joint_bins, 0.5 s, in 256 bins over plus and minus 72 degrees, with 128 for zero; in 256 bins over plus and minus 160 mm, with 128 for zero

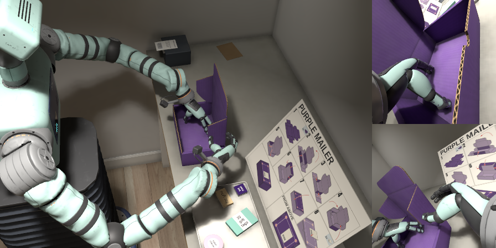R joints 30 22 -9 93 88 -55 52, 561 -86 1009, 1 97 -26, 100 -1 0, 40, tips 13 13 105, 18 65 105, 4 65 105. L joints 48 39 -49 91 69 -63 24, 532 96 863, 3 -2 -100, -72 69 -3, 81, tips 14 8 102, 18 -88 105, 3 -84 105. Torso joints 284. Base. Camera 305 -824 1956, 13 65 -75, 98 -20 0

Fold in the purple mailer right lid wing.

128 144 126 142 121 112 134 240 128 114 128 128 143 128 128 142 128 130 132 129 137 131 121 136 250 127 130 129 128 128 128 128 124 129 128 128 128 128
